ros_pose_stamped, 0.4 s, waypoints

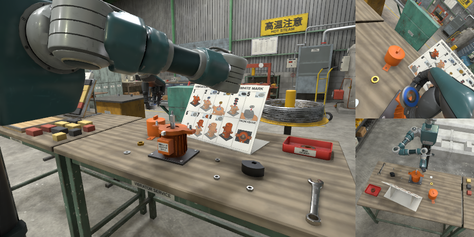R 467 34 1063, 0 0 -100, 99 14 0, 43, tips 15 12 124, 24 71 125, 6 69 125, -10 43 56, -22 42 51. Base. Camera -159 -489 1190, 82 53 -23, 53 -85 -4
pose: {position: {x: 0.4668, y: 0.0343, z: 1.0627}, orientation: {x: 0.654, y: 0.756, z: 0.001, w: 0.001}}
gripper: {position: 0.0429}
thumb: {thumb_x: 0.0149, thumb_y: 0.0121, thumb_z: 0.1243}
index: {index_x: 0.0241, index_y: 0.0710, index_z: 0.1254}
middle: {middle_x: 0.0058, middle_y: 0.0690, middle_z: 0.1253}
ring: {ring_x: -0.0100, ring_y: 0.0431, ring_z: 0.0561}
little: {little_x: -0.0220, little_y: 0.0421, little_z: 0.0509}
base: {forward: 0.0000, left: 0.0000, turn_left: 0.000}

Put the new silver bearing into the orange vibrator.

pose: {position: {x: 0.4814, y: -0.0466, z: 1.0818}, orientation: {x: 0.704, y: 0.710, z: -0.002, w: -0.002}}
gripper: {position: 0.0282}
thumb: {thumb_x: 0.0161, thumb_y: 0.0360, thumb_z: 0.1204}
index: {index_x: 0.0228, index_y: 0.0582, index_z: 0.1224}
middle: {middle_x: 0.0060, middle_y: 0.0587, middle_z: 0.1219}
ring: {ring_x: -0.0101, ring_y: 0.0433, ring_z: 0.0560}
little: {little_x: -0.0213, little_y: 0.0412, little_z: 0.0516}
base: {forward: 0.0004, left: -0.0003, turn_left: 0.000}
